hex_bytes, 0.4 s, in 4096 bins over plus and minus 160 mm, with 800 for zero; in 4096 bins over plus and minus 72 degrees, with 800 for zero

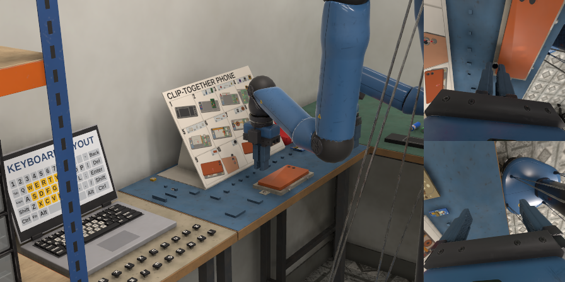R 382 639 1795, 0 100 0, 76 0 -65, 94. L 123 647 1626, -1 100 0, 78 0 -62, 12. Base. Camera 706, -1 33 94, 100 3 0

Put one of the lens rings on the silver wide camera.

800800800800800800000C0C97482F7FE801807E7C800800800
